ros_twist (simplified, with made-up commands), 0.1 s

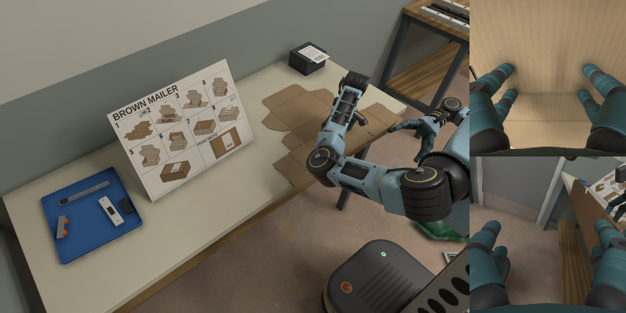R 276 -159 824, 2 99 -17, 93 4 37, 110, tips 19 -63 131, 19 63 131, -19 67 129, -19 -64 131. L 473 -22 819, 10 0 -100, 2 100 0, 81, tips 19 49 131, 19 -49 131, -19 -49 131, -19 48 131. Base. Camera -35 801 1720, 53 -38 -75, -60 -80 -2

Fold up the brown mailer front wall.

right_twist: {linear: {x: 0.119, y: 0.071, z: 0.002}, angular: {x: 0.00, y: 0.00, z: 0.00}}
right_gripper: {position: 0.110}
right_thumb: {thumb_x: 0.000, thumb_y: 0.000, thumb_z: 0.000}
right_index: {index_x: 0.000, index_y: 0.000, index_z: 0.000}
right_middle: {middle_x: 0.000, middle_y: 0.000, middle_z: 0.000}
right_ring: {ring_x: 0.000, ring_y: 0.000, ring_z: 0.000}
left_twist: {linear: {x: 0.000, y: 0.000, z: 0.000}, angular: {x: 0.00, y: 0.00, z: 0.00}}
left_gripper: {position: 0.082}
left_thumb: {thumb_x: 0.002, thumb_y: -0.003, thumb_z: -0.014}
left_index: {index_x: 0.000, index_y: 0.000, index_z: 0.000}
left_middle: {middle_x: 0.000, middle_y: 0.000, middle_z: 0.000}
left_ring: {ring_x: 0.000, ring_y: 0.000, ring_z: 0.000}
cmd_vel: {linear: {x: 0.000, y: 0.000}, angular: {z: 0.00}}
